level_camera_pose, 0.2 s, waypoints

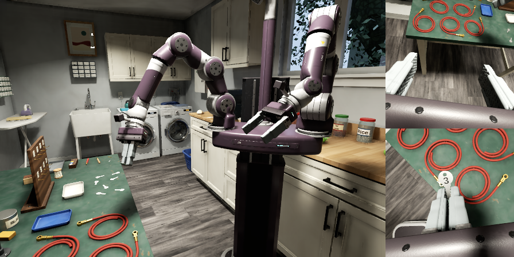R -231 276 685, -10 83 -55, -98 1 19, 7. L 193 164 631, -78 58 -23, -31 -3 95, 94. Base. Camera 1328, 0 23 97, 100 1 0
R442569421490583445402501519007 L548541408422558477469497595094 B500500500

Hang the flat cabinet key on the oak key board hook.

R442569421490583445402501519004 B534519451
